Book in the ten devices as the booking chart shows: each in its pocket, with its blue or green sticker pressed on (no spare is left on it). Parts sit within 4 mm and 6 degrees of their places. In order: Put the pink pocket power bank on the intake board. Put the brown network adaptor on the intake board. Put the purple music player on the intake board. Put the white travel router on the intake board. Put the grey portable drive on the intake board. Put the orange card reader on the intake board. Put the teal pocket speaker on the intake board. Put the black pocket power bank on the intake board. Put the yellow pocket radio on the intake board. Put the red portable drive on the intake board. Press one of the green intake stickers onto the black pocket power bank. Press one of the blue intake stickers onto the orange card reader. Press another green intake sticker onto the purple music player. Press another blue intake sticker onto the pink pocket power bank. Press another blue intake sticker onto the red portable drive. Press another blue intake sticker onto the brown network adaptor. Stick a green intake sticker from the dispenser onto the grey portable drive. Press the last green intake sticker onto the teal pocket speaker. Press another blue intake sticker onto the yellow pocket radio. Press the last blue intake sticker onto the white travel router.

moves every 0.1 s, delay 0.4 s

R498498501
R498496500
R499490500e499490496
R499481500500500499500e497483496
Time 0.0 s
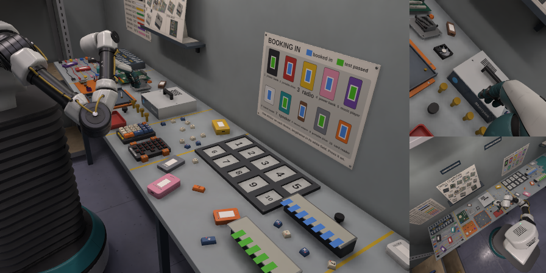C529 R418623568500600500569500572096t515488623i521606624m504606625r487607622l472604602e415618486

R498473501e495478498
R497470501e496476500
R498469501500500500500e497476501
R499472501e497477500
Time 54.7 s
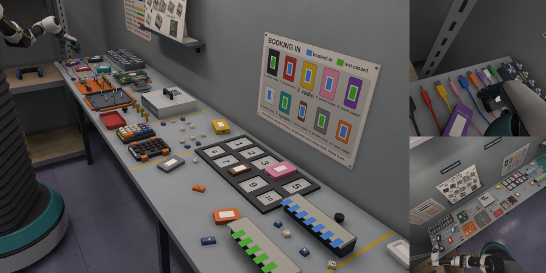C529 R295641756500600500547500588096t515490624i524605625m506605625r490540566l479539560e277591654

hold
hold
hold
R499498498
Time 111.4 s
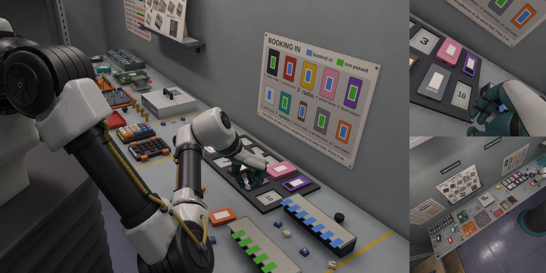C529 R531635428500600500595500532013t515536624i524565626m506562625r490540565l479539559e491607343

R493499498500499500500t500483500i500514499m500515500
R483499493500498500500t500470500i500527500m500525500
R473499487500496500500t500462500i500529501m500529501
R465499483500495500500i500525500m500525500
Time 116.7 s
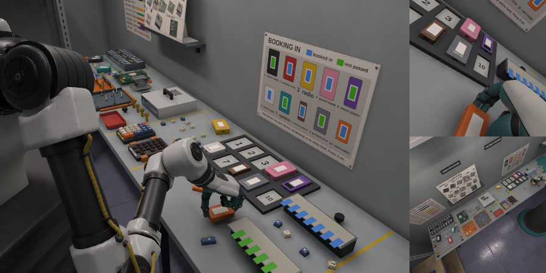C529 R514647419500600500593500538062t515506625i524583626m507583625r491540561l479540555e470613333

R544497527501495500500
R545498528501494500500
R543501527500494499500t502534495r500501499l500501499
R539507524500495499500
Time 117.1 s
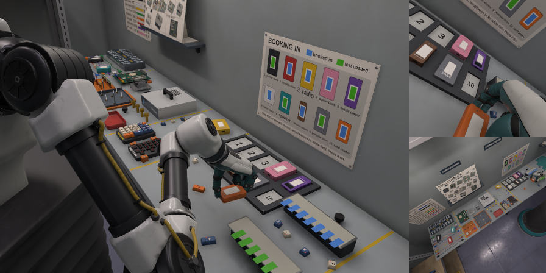C529 R523635424500600499591500542062t515506624i524583625m506583625r491540558l479540553e490604336

R529515518500496499500
R516521510r500502499
R505519504
R500511501
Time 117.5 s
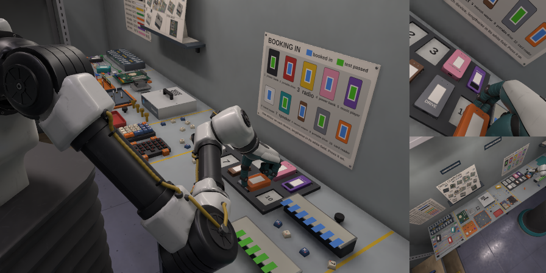C529 R541635435499600500587501549062t515506624i524583625m506583625r490541557l478541552e500600345

hold
hold
hold
hold
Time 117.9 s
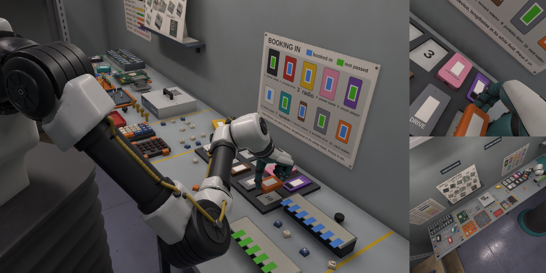C529 R549642440500600499585501552062t515506624i524583625m506583625r490543556l478542551e497604353

hold
R498498499
hold
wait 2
R501499501497500494500
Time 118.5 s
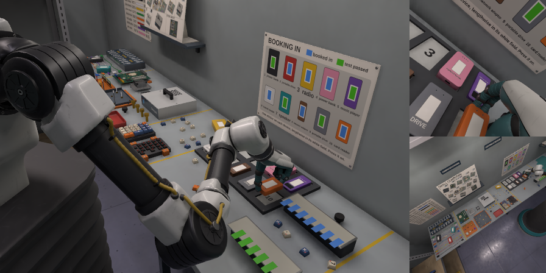C529 R549643440500600500585500552062t515506624i524583625m506583625r490543556l478542551e496605353

R502500502494499489500
R501505503493499488500
R500510503494500490500
R500511501497500494500
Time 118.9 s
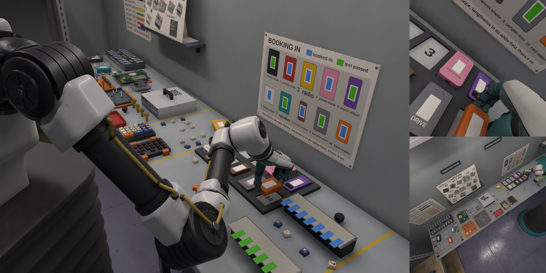C529 R549643440500600500585500552062t515506624i524583625m506583625r490543556l478542551e496605353

R500509500
R500507500
R499506500
R498503501
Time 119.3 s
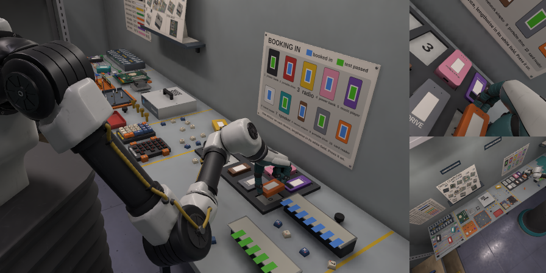C529 R550645440514599492584492553062t515506624i524583625m506583625r490543556l478542551e489611359

R497501501
R496500501
R496500501499500501500
R497500501498500503500
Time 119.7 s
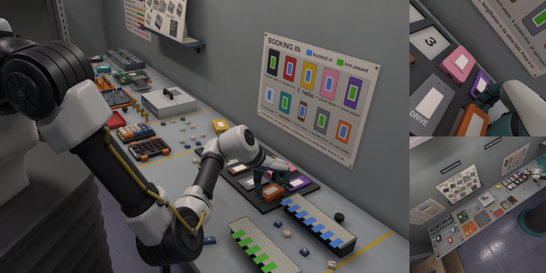C529 R551649440516598491584491553062t515506624i524583625m506583625r490543556l478542551e486613360

R498500501498500504500
R500500501499501506500
R501500500500501507500
R502499499504500507500
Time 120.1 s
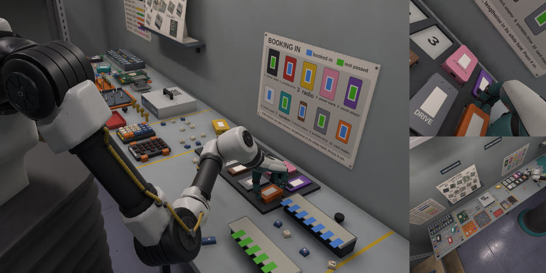C529 R550650441516598491584491553062t515506624i524583625m506583625r490543556l478542551e485613360

R501499498507500506500
R501499497508500505500
R501499497507500504500
R501498498
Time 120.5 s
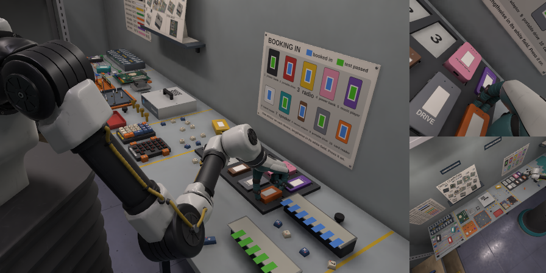C529 R550651441508599489585499553062t515506624i524583625m506583625r490543556l478542551e488612362

hold
hold
hold
Rt501518499i499491499m500491498
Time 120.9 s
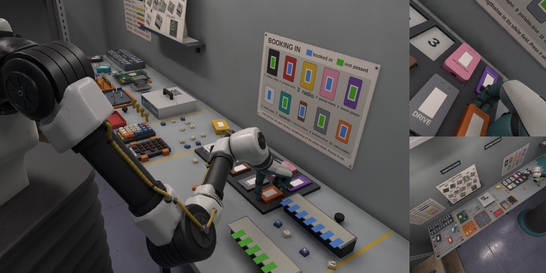C529 R550651440501600498585500553062t515506624i524583625m506583625r490543556l478542551e492609356

Rt499500500i500499500m500499500
Rt500498500i500502500m500502500
Rt500497500i500504500m500504500
Rt500492500i500512500m500512500r500499502l500499501
Rt500490500i500514500m500514500r500496503l500500503
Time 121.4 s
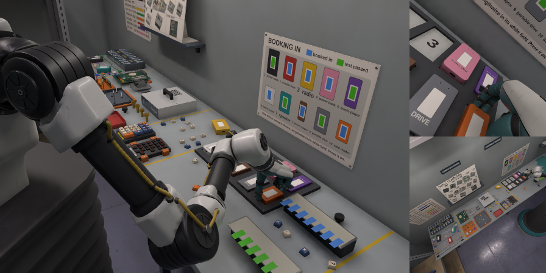C529 R551651440500600499585500553063t515505624i524583625m506583625r490543556l478542551e493608355

Rt500494500i500510500m500510500r500498506l500499504
Rt500499500r500499504l501497504
R499491500t500502500r500500503l501498505
R499479500i500499500r500500502
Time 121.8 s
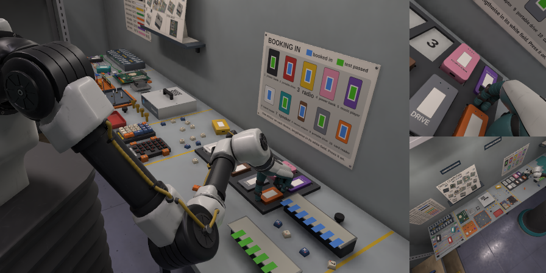C529 R551651440500600499585500553078t515498624i524591625m506591625r490542557l478541552e493608355

R497467504500502500500r500500502
R493461510500505501500r500500502l500500502
R489464522501510500500r500500502
R482477535500516500500r500500502
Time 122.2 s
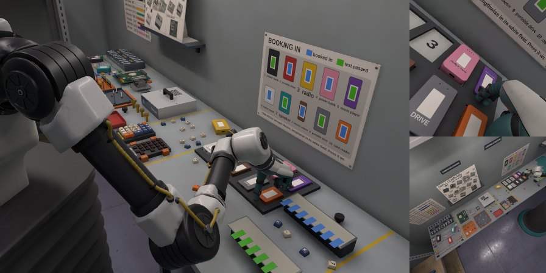C529 R550650440500600499585500553088t515495624i524598625m506598625r490540562l479539557e493608355

R477490545500520500500r500500502
R474496550499521500500
R473498551499522500500
R473498550500522500500
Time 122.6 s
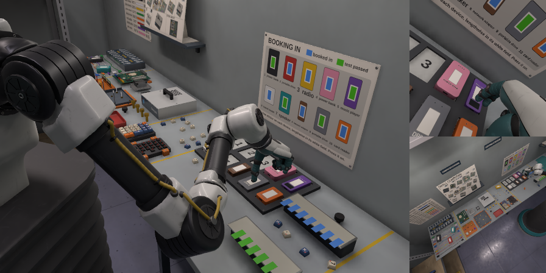C529 R548636445500600501590500545087t515496624i524597625m506598625r490540564l478539560e495607359

R474499549500522500500
R475499548500521499500
R476498545500519499500
R479497537500516499500
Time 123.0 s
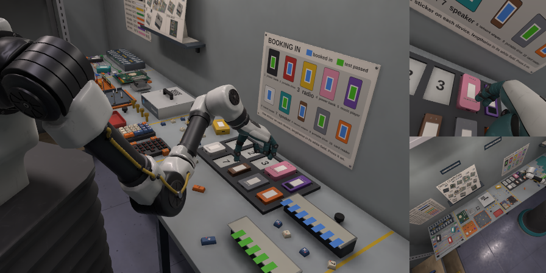C529 R538635465499600500599501516087t515496624i524597625m506598625r490540566l479539560e477613391

R486498524500512500500
R493498511
hold
hold
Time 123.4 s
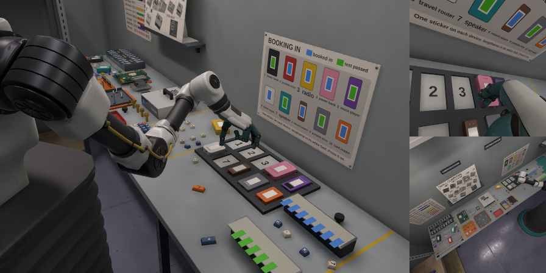C529 R528635483500600500599500489087t515496624i524597625m506598625r490540566l479539560e465605415

hold
hold
hold
B501501500
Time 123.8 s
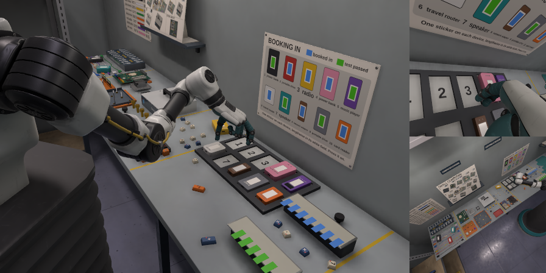C529 R526635488500600500598500481087t515496624i524597625m506598625r490540566l479539560e463599422

B503503501
B506505502
B509508503
B513512503
B516515504
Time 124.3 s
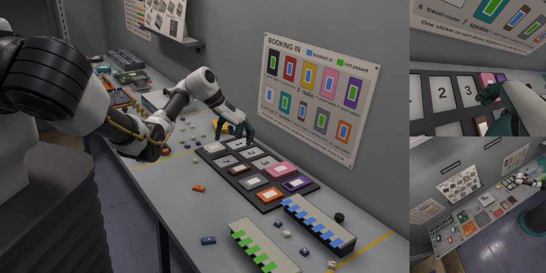C529 R526635488500600500598500481087t515496624i524597625m506598625r490540566l479539560e463599423

B519518505
B522520507
B525523507
B527526508
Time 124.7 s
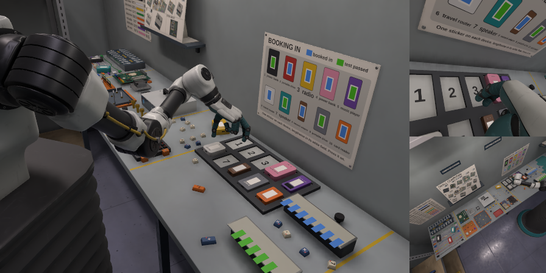C529 R522635495500600500598500482087t515496624i524597625m506598625r490540566l479539560e461599428

B530528509
B533530510
B535533510
B537536510
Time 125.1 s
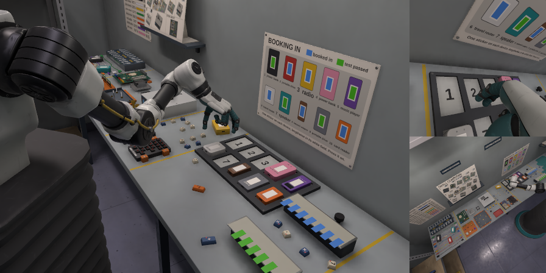C529 R514635510500600500599500484087t515496624i524597625m506598625r490540566l479539560e455599441

B539537511
R498498499 B541538512
B543540513
B545542513
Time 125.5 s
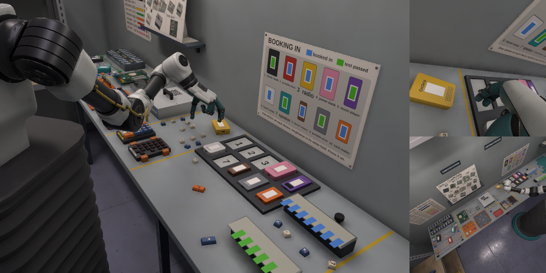C529 R502635531500600500599500487087t515496624i524597625m506598625r490540566l479539560e445599460

B546544513
B547545514
B548545514
B549546514
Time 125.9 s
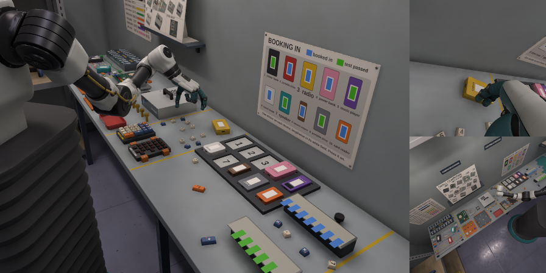C529 R485635558500600500600500491087t515496624i524597625m506598625r490540566l479539560e431599483

B550547515
B551548515
B550547514
B550548514
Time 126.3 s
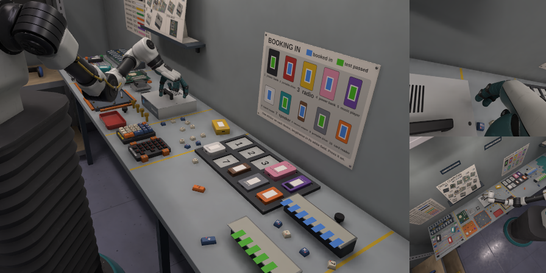C529 R465635587500600500600500495087t515496624i524597625m506598625r490540566l479539560e415599510

B551548515
B550548515
B549546514
B549546514
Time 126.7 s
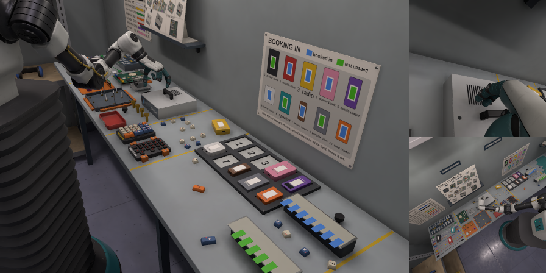C529 R443635617500600500600500499087t515496624i524597625m506598625r490540566l479539560e396599538

B548545514
B546543514
B544542513
B543541512
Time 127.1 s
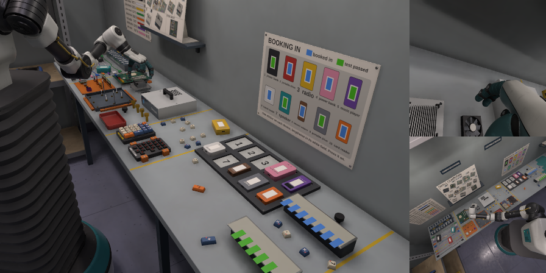C529 R419635646500600500600500504087t515496624i524597625m506598625r490540566l479539560e376599565

B542539512
B540538512
B538536511
B536533510
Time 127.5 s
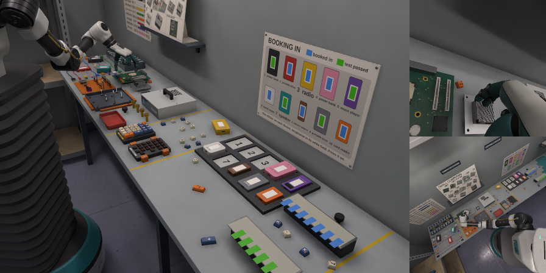C529 R397635672500600500600500508087t515496624i524597625m506598625r490540566l479539560e356599589

B533531510
B530529509
B528526508
B525523507
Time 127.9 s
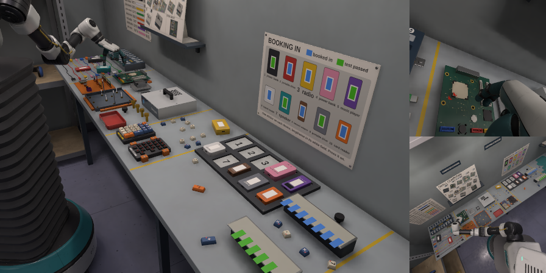C529 R376635693500600500599500511087t515496624i524597625m506598625r490540566l479539560e338599609

B522521506
B520518506
B517515505
B513512504
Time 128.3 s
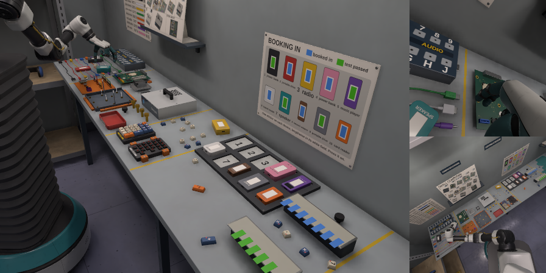C529 R360635709500600500599500514087t515496624i524597625m506598625r490540566l479539560e324600625

B510510503
B507507502
B504504501
hold
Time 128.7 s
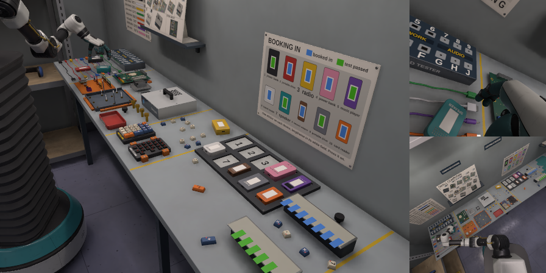C529 R350635718500600500599500516087t515496624i524597625m506598625r490540566l479539560e315599634

hold
hold
hold
hold
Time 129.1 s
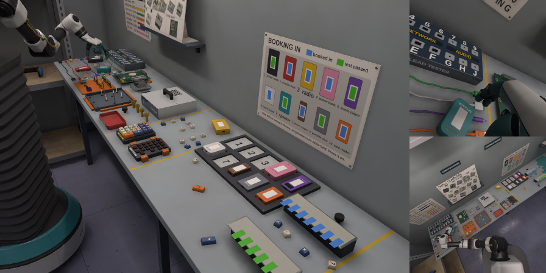C529 R347635721500600500599500516087t515496624i524597625m506598625r490540566l479539560e311600638

R507501505500502500500t500499500i500502500m500501500
R515505510500504500500
R515514509i500501500
R508522505500502500500
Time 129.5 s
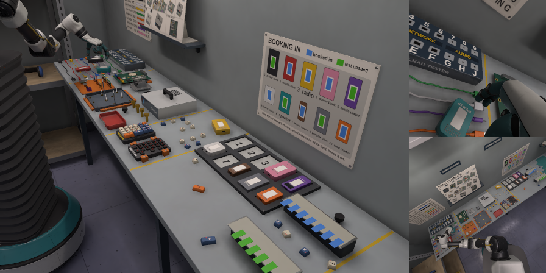C529 R347635721500600500599500516087t515496624i524597625m506598625r490540566l479539560e311599638

R502527501
R500525500
R499521498
R499514499
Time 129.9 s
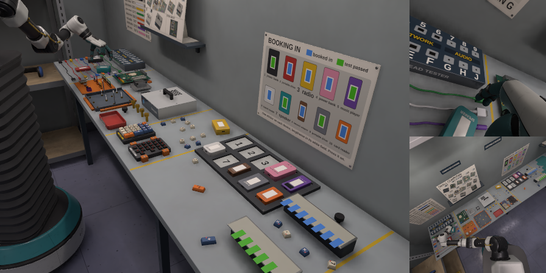C529 R352639724499600499599501512089t515495624i524599625m506599625r490540566l479539560e314596641

R499507499
hold
hold
hold
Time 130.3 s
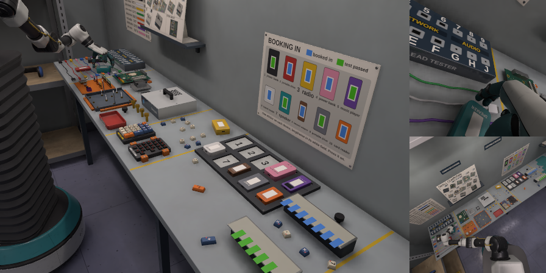C529 R352649725500600499599500512089t515495624i524599625m506599625r490540566l479539560e314595642

hold
hold
R499497498
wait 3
Rt500505500i500495500m500495500
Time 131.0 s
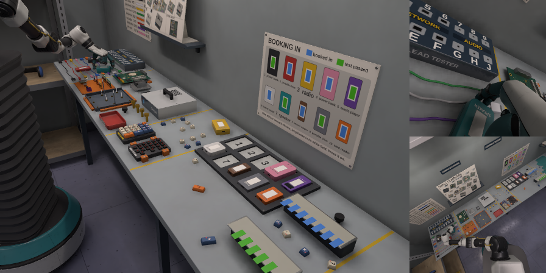C529 R352651725500600500599500512089t515495624i524599625m506599625r490540566l479539560e314595642

hold
Rt500505500i500495500m500495500
Rt500505500i500495500m500495500
Rt500505500i500495500m500495500
Rt500505500i500495500m500495500
Rt500507501i499497501m500497500
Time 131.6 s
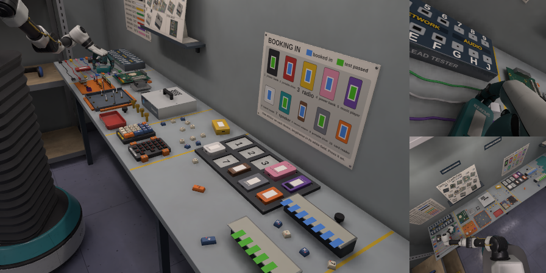C529 R352651725500600499599500512082t515498624i524595625m506595625r490540566l479539560e314595642

Rt501521500i499492500m500492499r500500498l500500498
Rt502534497i499485500m500486498r500500497l501500497
Rt502536496i499483500m500484498
R499492499i499482500m499482498r500500497l501501497
R499481499r500500497
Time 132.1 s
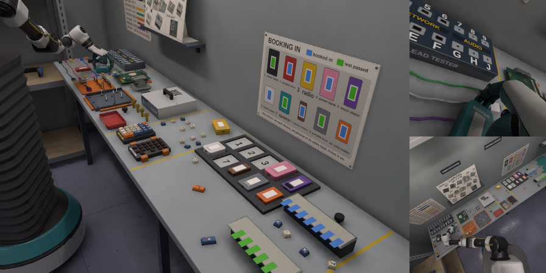C529 R352651725500600499599500512075t515501624i524591626m506591625r490540566l479539560e314595642

R501469497500499500500l500500498
R503461494500497500500t502535495r500500497l500500498
R509460488500494500500
R515463480500490500500r500501497l500501498
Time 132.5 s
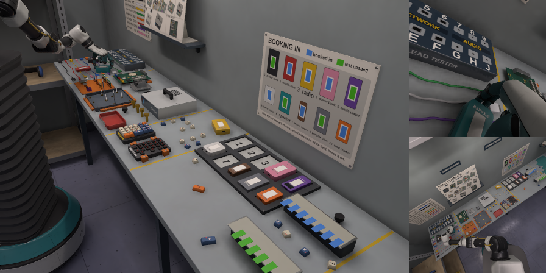C529 R352649725500600499599500512072t515504625i524591626m506591625r490540562l479540556e314595642

R521470473500486500500
R524475470500484499500
R523479472500485499500t501535495r499501499l500501498
R519483476500487500500
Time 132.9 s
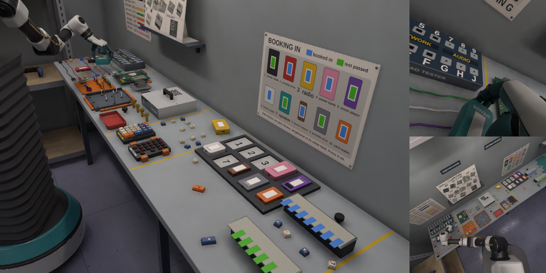C529 R355635722499600500598501518072t515504625i524591626m506591625r491540559l479540554e315598639

R512488483500491500500
R505493491500495500500r500501499
hold
hold
